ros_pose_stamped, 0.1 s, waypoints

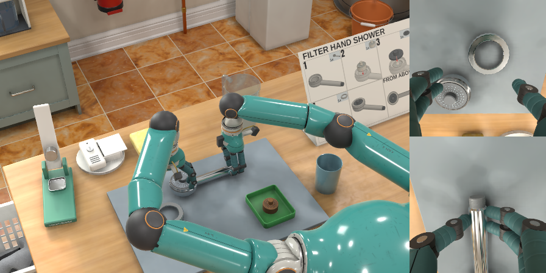R 515 189 35, 0 0 -100, -99 -11 0, 17, tips 0 -17 145, 12 17 145, -12 17 145. L 434 395 101, 2 -2 -100, -4 100 -2, 94, tips 0 56 145, 12 -54 147, -12 -56 147. Base. Camera -691 636 1351, 70 -21 -68, -31 -95 -2
right_pose: {position: {x: 0.5154, y: 0.1885, z: 0.0353}, orientation: {x: -0.745, y: 0.667, z: 0.000, w: 0.000}}
right_gripper: {position: 0.0169}
right_thumb: {thumb_x: 0.0000, thumb_y: -0.0166, thumb_z: 0.1452}
right_index: {index_x: 0.0115, index_y: 0.0173, index_z: 0.1454}
right_middle: {middle_x: -0.0115, middle_y: 0.0174, middle_z: 0.1455}
left_pose: {position: {x: 0.4341, y: 0.3953, z: 0.1008}, orientation: {x: -0.019, y: 1.000, z: -0.008, w: 0.008}}
left_gripper: {position: 0.0939}
left_thumb: {thumb_x: 0.0000, thumb_y: 0.0560, thumb_z: 0.1454}
left_index: {index_x: 0.0115, index_y: -0.0542, index_z: 0.1469}
left_middle: {middle_x: -0.0115, middle_y: -0.0557, middle_z: 0.1470}
base: {forward: 0.0000, left: 0.0000, turn_left: 0.000}

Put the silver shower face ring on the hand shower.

right_pose: {position: {x: 0.5149, y: 0.1887, z: 0.0355}, orientation: {x: -0.744, y: 0.668, z: 0.002, w: 0.001}}
right_gripper: {position: 0.0023}
right_thumb: {thumb_x: 0.0000, thumb_y: 0.0121, thumb_z: 0.1308}
right_index: {index_x: 0.0115, index_y: -0.0095, index_z: 0.1316}
right_middle: {middle_x: -0.0115, middle_y: -0.0086, middle_z: 0.1328}
left_pose: {position: {x: 0.4119, y: 0.4120, z: 0.0896}, orientation: {x: -0.048, y: 0.999, z: 0.000, w: 0.005}}
left_gripper: {position: 0.0964}
left_thumb: {thumb_x: 0.0000, thumb_y: 0.0578, thumb_z: 0.1452}
left_index: {index_x: 0.0115, index_y: -0.0560, index_z: 0.1467}
left_middle: {middle_x: -0.0115, middle_y: -0.0573, middle_z: 0.1469}
base: {forward: -0.0006, left: 0.0000, turn_left: 0.000}
